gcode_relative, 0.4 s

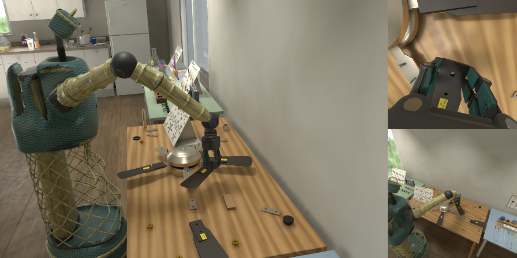R 805 -510 893, 1 0 -100, 76 -65 1, 53. Base. Camera 533 -1983 1708, 12 92 -39, 99 -14 -4

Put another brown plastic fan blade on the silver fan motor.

G91 G1 X-37.5 Y100.0 Z38.6 A0.2 B-0.1 C-28.2 S42.6
